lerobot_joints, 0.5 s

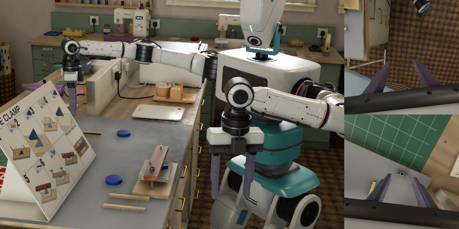R joints 97 67 -90 55 -91 97 16, 471 -604 95, 0 0 -100, -48 -88 0, 61. L joints 103 54 -87 90 -82 104 -82, 488 320 159, 0 0 -100, -87 49 0, 69. Torso joints 354. Base. Camera 1239 1056 732, -57 -75 -34, -80 60 3
{"right_j1.pos": 97.5, "right_j2.pos": 67.5, "right_j3.pos": -90.1, "right_j4.pos": 54.9, "right_j5.pos": -91.4, "right_j6.pos": 97.5, "right_j7.pos": 16.2, "right_grip.pos": 48, "left_j1.pos": 103.1, "left_j2.pos": 53.7, "left_j3.pos": -87.1, "left_j4.pos": 89.9, "left_j5.pos": -82.4, "left_j6.pos": 103.5, "left_j7.pos": -82.1, "left_grip.pos": 54, "t1.pos": 354.4, "forward.pos": 0.0, "left.pos": 0.0, "turn_left.pos": 0.0}

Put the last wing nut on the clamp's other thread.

{"right_j1.pos": 92.4, "right_j2.pos": 67.7, "right_j3.pos": -90.5, "right_j4.pos": 54.6, "right_j5.pos": -90.1, "right_j6.pos": 92.2, "right_j7.pos": 16.4, "right_grip.pos": 26, "left_j1.pos": 103.1, "left_j2.pos": 53.7, "left_j3.pos": -87.1, "left_j4.pos": 89.8, "left_j5.pos": -82.4, "left_j6.pos": 103.5, "left_j7.pos": -82.1, "left_grip.pos": 54, "t1.pos": 354.4, "forward.pos": 0.0, "left.pos": -0.1, "turn_left.pos": 0.0}
